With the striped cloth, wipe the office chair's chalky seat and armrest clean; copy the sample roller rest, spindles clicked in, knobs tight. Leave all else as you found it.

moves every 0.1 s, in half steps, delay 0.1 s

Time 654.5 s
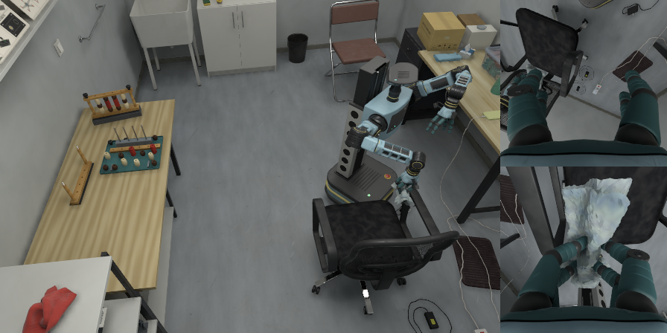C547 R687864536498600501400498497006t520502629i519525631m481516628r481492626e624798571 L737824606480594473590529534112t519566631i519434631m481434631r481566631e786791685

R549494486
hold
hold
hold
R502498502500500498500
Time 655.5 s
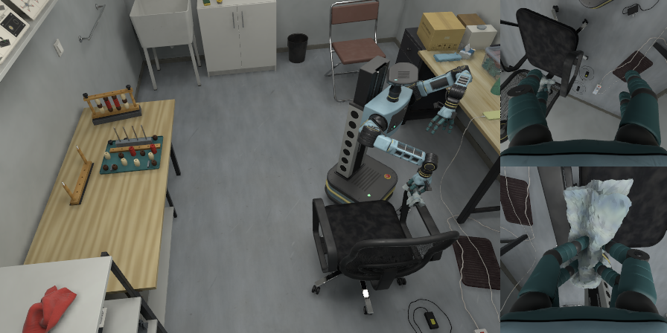C547 R695863533500600501400500497006t520502629i519525631m481516628r481492626e629795570 L737824606480594473589529534112t519566631i519434631m481434631r481566631e786791685

R500464502500502500500e502464498 L500466504e502464500
R500456502e502456498 L500456504e500458498
R500444502e502450500 L500446502e498450498
R500436502e502446502 L500436502e496446498
R500438504e502446502 L500440502e498448498
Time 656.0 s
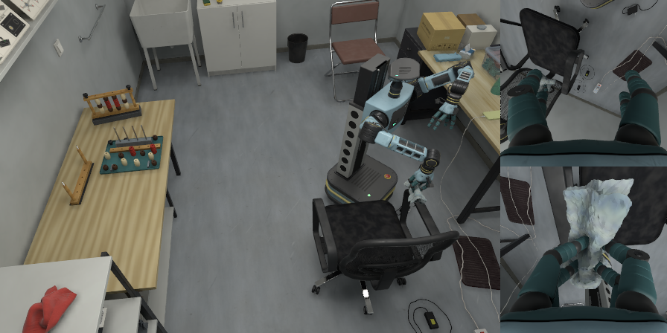C547 R695853533500600501400500498006t520502629i519525631m481516628r481492626e629786570 L737815606480594473589529534112t519566631i519434631m481434631r481566631e786781685

R500442504e502448500 L500442504e498450498
R500450502e502450498 L500450502e500452498
R500450502e502450498 L500450502e500450500
R500448502e502448498 L500450502e500450500
R500446502e502448500 L500446504e500450500
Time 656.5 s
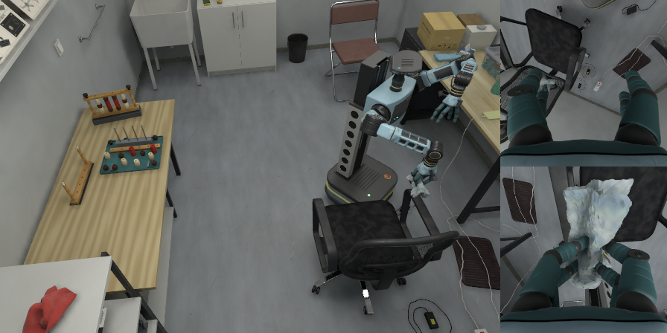C547 R695841533500600501400500498006t520502629i519525631m481516628r481492626e629774570 L737803606480594473589529534112t519566631i519434631m481434631r481566631e786769685

R500448504e502450500 L502448504e500452500
R500450504e502452498 L502450504e500454498
R500452502e502452498 L500452502e502452498
R500448502e502448498 L500450502e500450498
R500446502e504446500 L500448502e500448498
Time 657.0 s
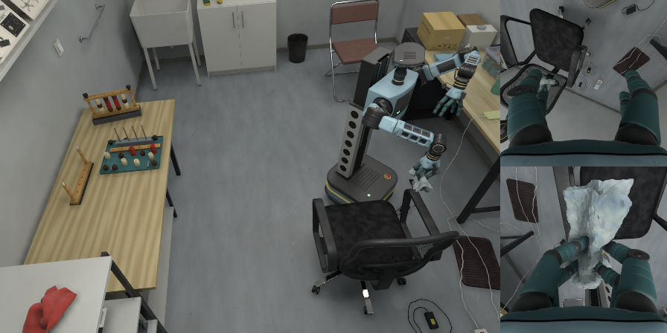C547 R695830533500600501400500498006t520502629i519525631m481516628r481492626e629763570 L737792606480594473589529534112t519566631i519434631m481434631r481566631e786759685

R500446504e504448500 L500448504e500450500
R500450504e502450498 L500450504e500452500
R500450504e502452498 L500450504e500452498
R500448502e502450498 L500448502e500452498
R500446502e504450498 L500448502e500450498
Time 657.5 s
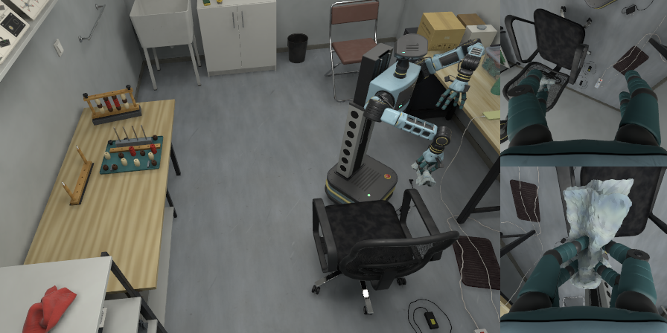C547 R695819533500600501400500498006t520502629i519525631m481516628r481492626e629752570 L737780606480594473589529534112t519566631i519434631m481434631r481566631e786747685

R500448502e504448498 L500450504e500450500
R500450504e504450498 L500452504e502450500
R500448504e502448498 L500448504e500450500
R500448504e502448498 L502448504e500450498
R500446502e504448498 L500448504e500450498
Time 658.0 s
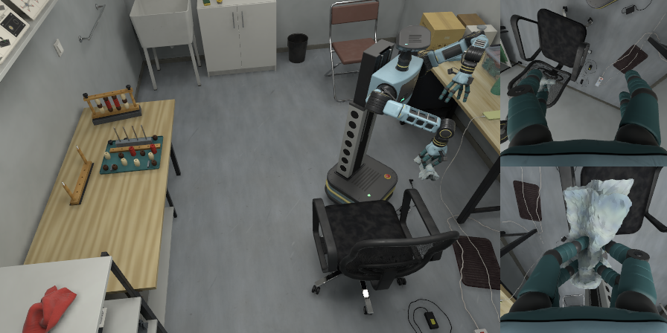C547 R695808533500600501400500498006t520502629i519525631m481516628r481492626e629741570 L737769606480594473589529534112t519566631i519434631m481434631r481566631e786736685

R500448502e504448498 L500450504e500450498
R500452502e504450498 L500452502e502452498
R500460504e502452496 L500460502e504454498
R500470504e502464496 L500470504e504466500
R500480504e502478498 Le502480500
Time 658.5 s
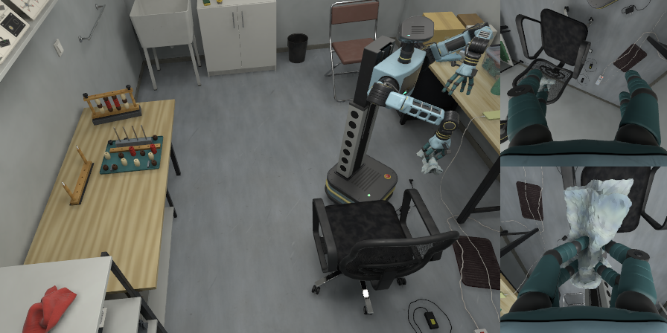C547 R695798533500600501400500498006t520502629i519525631m481516628r481492626e629730570 L737759606480594473589529534112t519566631i519434631m481434631r481566631e786726685

L502492504
hold
hold
hold
hold
B496498500
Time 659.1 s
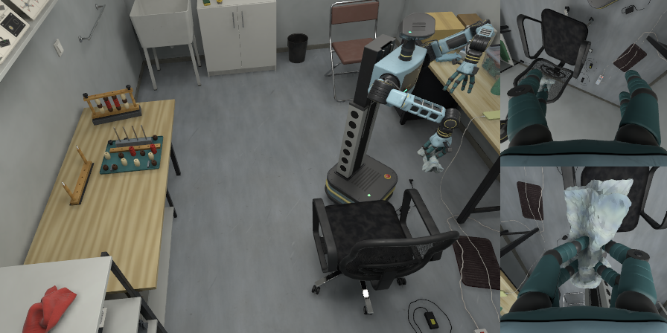C547 R695796533500600501400500498006t520502629i519525631m481516628r481492626e629729570 L738758606480594473589529534112t519566631i519434631m481434631r481566631e787725685

B490495500
B483492500
B476488500
B470485500
B464482500
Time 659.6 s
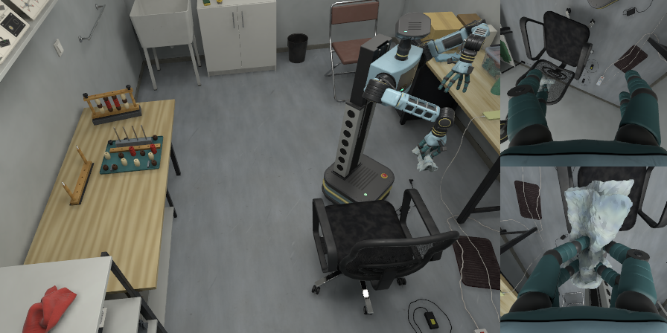C547 R687796536500600501400500498006t520502629i519525631m481516628r481492626e618729574 L729758609479594473589529534112t519566631i519434631m481434631r481566631e775725689

B458479500
B453476501
B449474501
B445472500
B442471500
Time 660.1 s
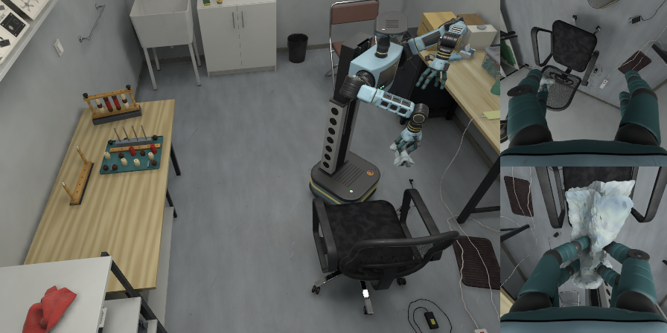C547 R660796546500600501400500497006t520502629i519525631m481516628r481492626e590729584 L702758619480594473589529534112t519566631i519434631m481434631r481566631e747725699

B440470500
B438469500
B437469501
B437469501
B438469500
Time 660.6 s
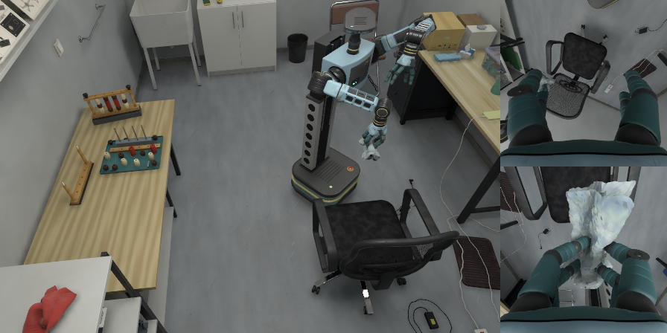C547 R620796560500600501400500497006t520502629i519525631m481516628r481492626e554729596 L662758633480594473589529534112t519566631i519434631m481434631r481566631e711725712

B440469500
B443471500
B446473500
B449475500
B453477501
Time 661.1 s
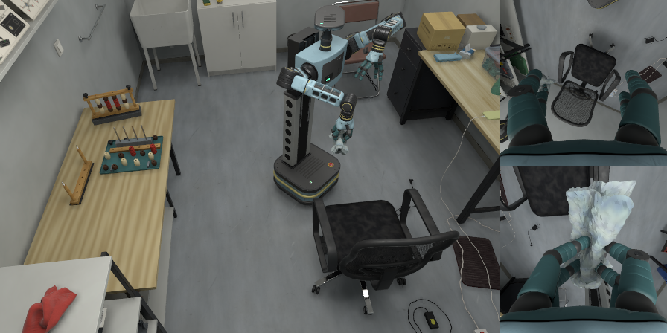C547 R590796570500600501400500497006t520502629i519525631m481516628r481492626e521729608 L632758643480594473589529534112t519566631i519434631m481434631r481566631e678725723

B459479501
B465482500
B471485500
B477489500
B484492500
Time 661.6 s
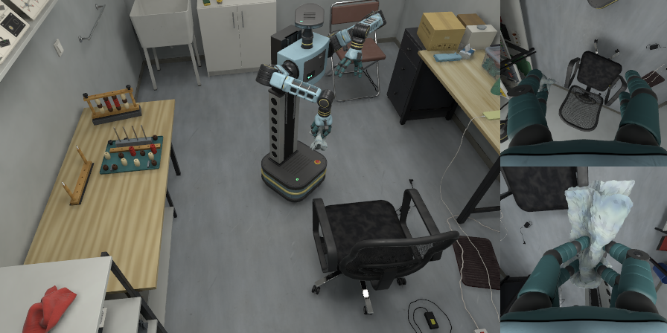C547 R569796577500600501400500497006t520502629i519525631m481516628r481492626e502729614 L611758650480594473589529534112t519566631i519434631m481434631r481566631e659725730

B491495500
hold
R502500500 B502497497
B506492494
B509486490
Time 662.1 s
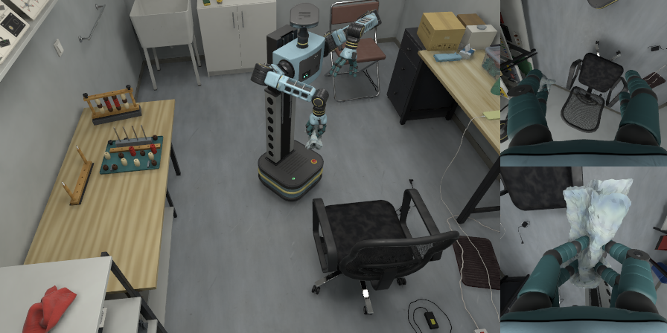C547 R565796578500600501400500498006t520502629i519525631m481516628r481492626e498729613 L608758651479594473589529534112t519566631i519434631m481434631r481566631e656725728

B511481486
B513476483
B516471480
B519467476
B521463473
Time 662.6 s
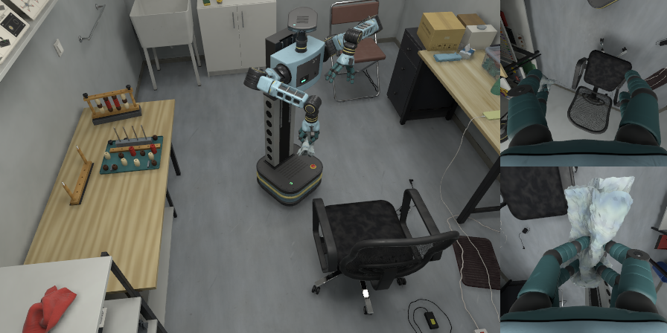C547 R551796563500600501400500504006t519502629i519525631m481516628r481492626e486729602 L598758633478594474591529528112t519566631i519434631m481434631r481566631e651725705

L498500500 B523459470
B526455467
B528451465
B529448463
B530445460
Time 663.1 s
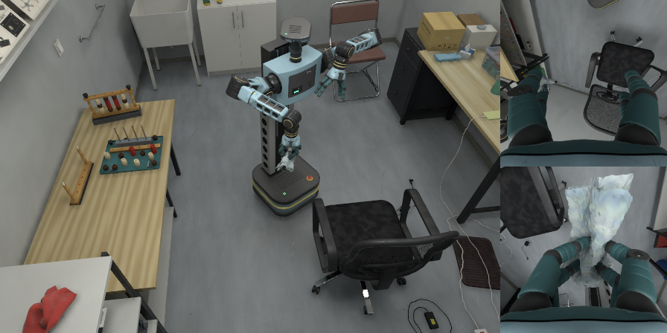C547 R523796537500600501401500516007t519502629i519525631m481516628r481492626e462729584 L578758601475594477594529516112t519566631i519434631m481434631r481566631e639725665

B531443458
B532441457
B533439457
B534437456
B535437455
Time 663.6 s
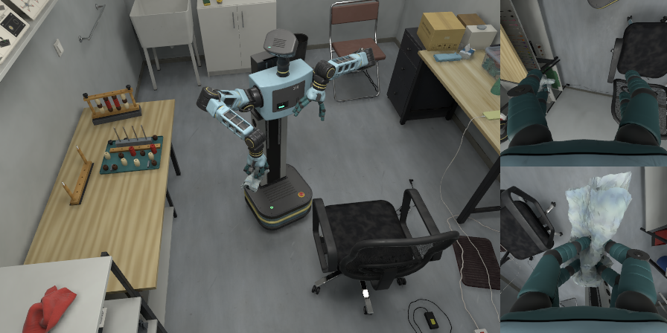C547 R481796509500600501405500532007t518502629i519525631m481516628r481492626e427729565 L545758563471594482596529501112t519566631i519434631m481434631r481566631e615725615

B535437454
B534436454
B534437455
B534438455
B533439456
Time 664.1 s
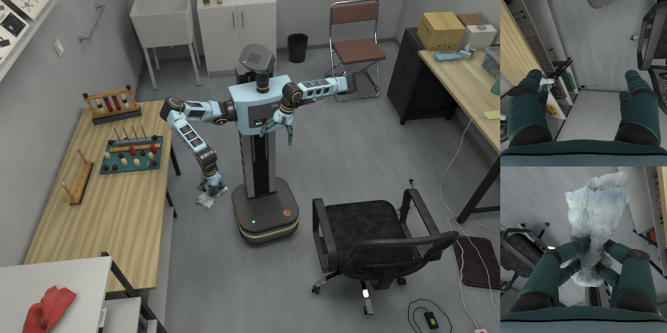C547 R430796487501600501412500548006t518502629i519525631m481516628r481492626e388729552 L503758529469594487594529484112t519566631i519434631m481434631r481566631e582725568

B532441458
B531443459
B530446461
B529449463
B527452465
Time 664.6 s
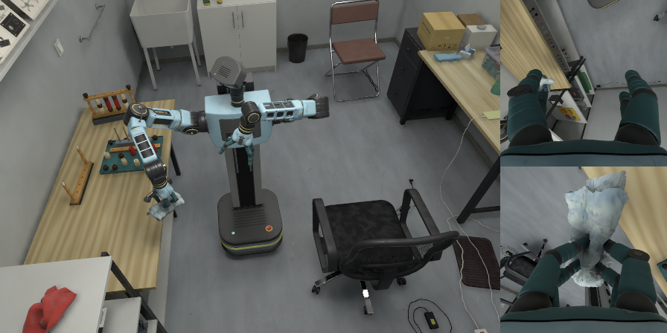C547 R383797475501600501421500561006t518502629i519525631m481516628r481492626e352729546 L461758505467594492591529469112t519566631i519434631m481434631r481566631e546725532

B525455468
B523459471
B521463473
B518468476
B516472480
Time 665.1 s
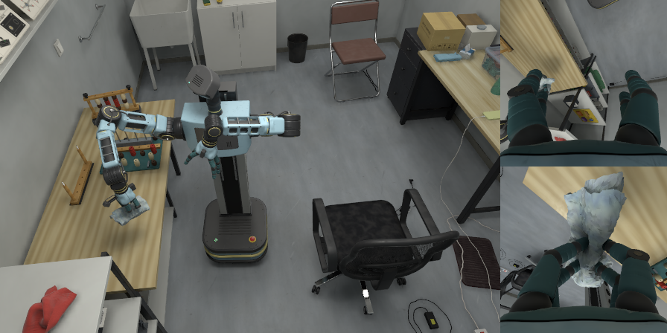C547 R347797471501600501429500570006t518502629i519525631m481516628r481492626e326729545 L428758492466594496586529459112t519566631i519434631m481434631r481566631e518725510

B513477483
B511482487
B508487491
B505492494
hold
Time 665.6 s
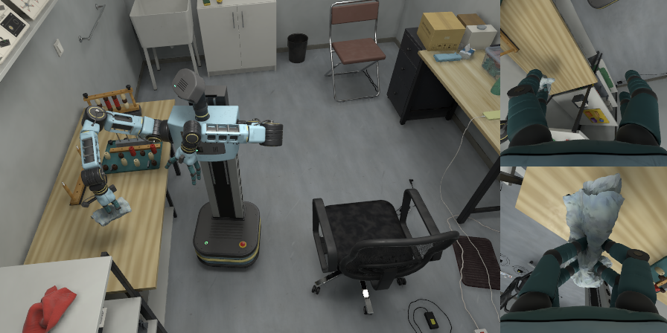C547 R330797471501600501432500574006t518502629i519525631m481516628r481492626e315729545 L413758487466594498584529455112t519566631i519434631m481434631r481566631e505725501

hold
hold
hold
hold
hold
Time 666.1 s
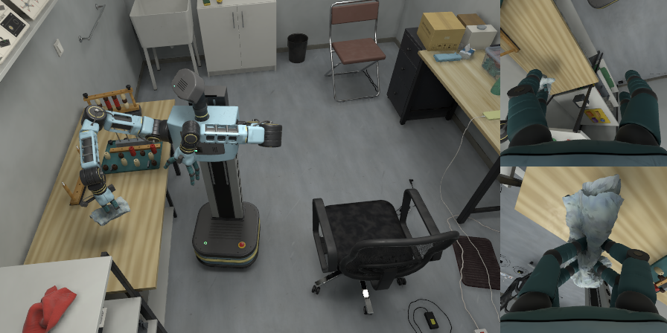C547 R330796471501600501433500574006t518502629i519525631m481516628r481492626e315729545 L413758487466594498584529454112t519566631i519434631m481434631r481566631e504725501

hold
hold
hold
hold
hold
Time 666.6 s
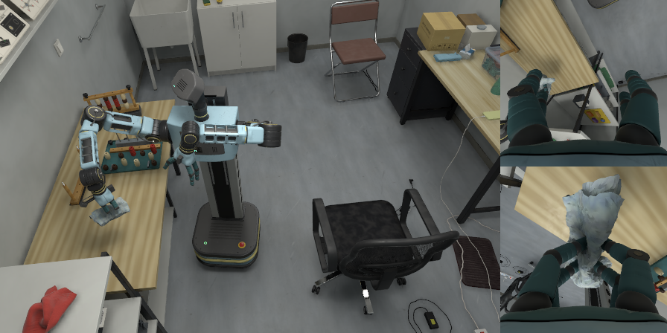C547 R330796471501600500433500574006t518502629i519525631m481516628r481492626e315729545 L413758487466594498584529454112t519566631i519434631m481434631r481566631e505725501

R502486502 L502500502494514500500
R502472502 L502500502488532499500
R504460502 L504498502480554498500
R504456502 L504498502474572500500
R504468502 L504498502470584500500
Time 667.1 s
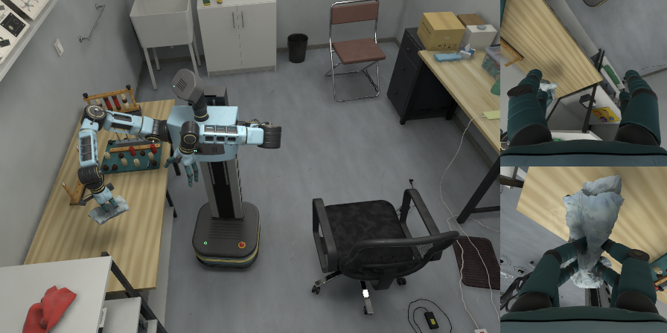C547 R330792471501600500433500574006t518502629i519525631m481516628r481492626e315728546 L413758487466594498572524435112t519566631i519434631m481434631r481566631e504727500

L502500502468590497500
L502500502466594497500
L502500502466594497500
L502498502466596499500
L506502502466592497500
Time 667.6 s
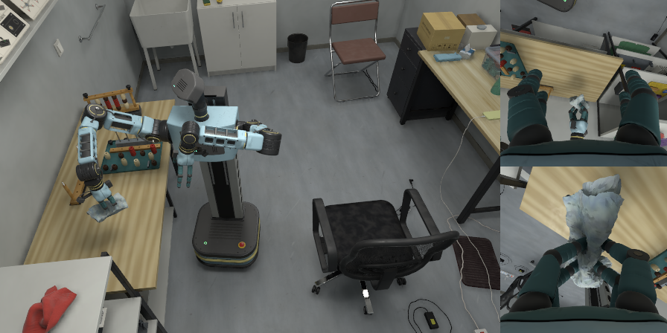C547 R330789471501600500433500574006t518502629i519525631m481516628r481492626e316727546 L413758487466594498512502401112t519566631i519434631m481434631r481566631e503732496

L516518505477574492500
L527534508487552485500
R502498502 L537544511494536479500
L541548509496530478500
L542548507496528478500
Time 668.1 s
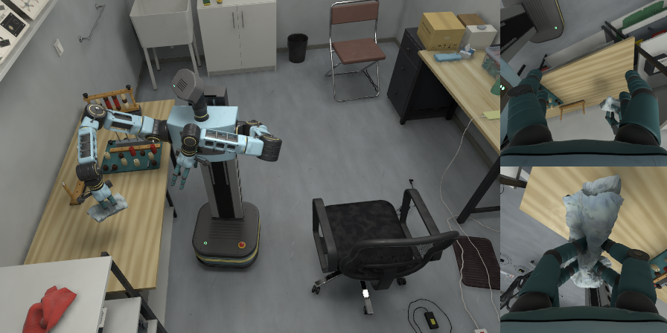C547 R330789471501600500433500574006t518502629i519525631m481516628r481492626e316727546 L417764488474597500464490407112t519566631i519434631m481434631r481566631e504736494

L542546505496528478500
L542546503496530478500
L542544503496530476500
L542542501496530476500
L540538501498528478500
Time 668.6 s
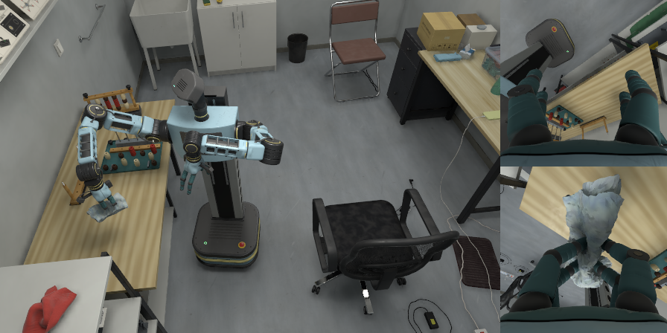C547 R330789471501600501433500574006t518502629i519525631m481516628r481492626e316727546 L426774488491600501443496418112t519566631i519434631m481434631r481566631e505739493

L530526500499520486500
hold
hold
L502500502
hold
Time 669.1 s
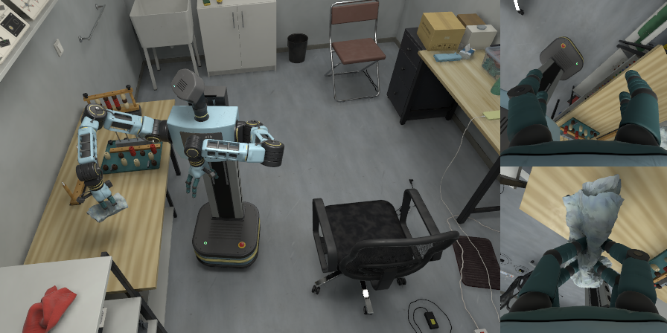C547 R330789471501600501433500574006t518502629i519525631m481516628r481492626e316727546 L431779488500600501434500425112t519566631i519434631m481434631r481566631e506740492

hold
hold
R498496506500504500500
R483492511500508500500
R464488519500516500500
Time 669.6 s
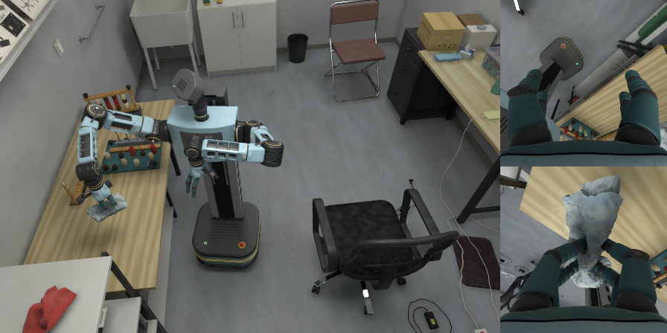C547 R329789472501600501434500575006t518502629i519525631m481516628r481492626e315728547 L431779488500600501434500425112t519566631i519434631m481434631r481566631e506740492

R443484529500526500500
R426484542500534500500e484508543
R415488553500542502500
R410498565500546502500
R414512571502550502500
